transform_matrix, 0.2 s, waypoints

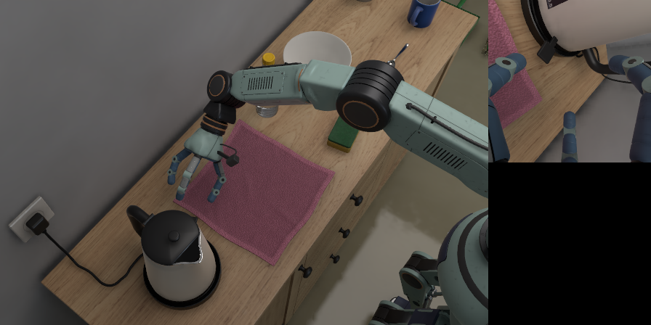R 619 293 108, -10 79 -60, 71 48 51, 101, tips 0 -62 147, 50 29 147, -48 28 147. Camera 155 654 1192, 32 -40 -86, -80 -60 -2
matrix: -0.697 0.709 -0.102 0.619 0.373 0.481 0.793 0.293 0.612 0.515 -0.600 0.108; gripper: 0.101; thumb: 0.000 -0.062 0.147; index: 0.050 0.029 0.147; middle: -0.048 0.028 0.147

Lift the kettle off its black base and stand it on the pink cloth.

matrix: -0.575 0.813 -0.097 0.625 0.390 0.376 0.840 0.301 0.719 0.445 -0.533 0.115; gripper: 0.083; thumb: 0.000 -0.054 0.147; index: 0.040 0.023 0.147; middle: -0.038 0.022 0.147
